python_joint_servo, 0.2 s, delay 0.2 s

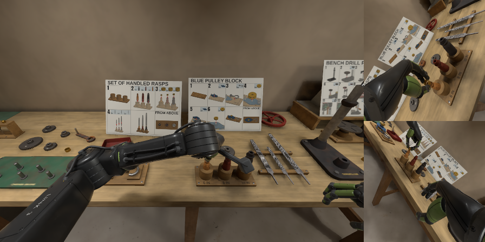R joints -20 38 67 128 94 -98 -29, 270 -420 116, 22 13 -97, 84 48 25, 48, tips 15 16 124, 24 78 125, 6 79 125, -10 41 65, -21 39 60. L joints 74 5 -70 107 36 -95 49, 448 -106 134, 20 7 -98, -81 57 -12, 10, tips 15 -33 124, 24 -59 125, 6 -57 125, -10 -43 56, -22 -42 51. Torso joints 331. Base. Camera 109 -4 518, 82 -1 -57, -2 -100 0
right.servo_j([-0.349, 0.667, 1.168, 2.226, 1.632, -1.712, -0.501])
right.gripper.move(0.048)
right.move_thumb(0.015, 0.016, 0.124)
right.move_index(0.024, 0.078, 0.125)
right.move_middle(0.006, 0.079, 0.125)
right.move_ring(-0.010, 0.041, 0.065)
right.move_little(-0.021, 0.039, 0.060)
left.servo_j([1.290, 0.082, -1.220, 1.868, 0.631, -1.651, 0.856])
left.gripper.move(0.010)
left.move_thumb(0.015, -0.033, 0.124)
left.move_index(0.024, -0.059, 0.125)
left.move_middle(0.006, -0.057, 0.125)
left.move_ring(-0.010, -0.043, 0.056)
left.move_little(-0.022, -0.042, 0.051)
torso.move(0.331)
base.move(0.000, 0.000, 0.000)

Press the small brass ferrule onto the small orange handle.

right.move_little(-0.021, 0.039, 0.059)
left.servo_j([1.281, 0.092, -1.228, 1.867, 0.616, -1.635, 0.850])
left.gripper.move(0.000)
left.move_thumb(0.016, -0.045, 0.121)
left.move_index(0.023, -0.053, 0.123)
left.move_middle(0.005, -0.052, 0.123)
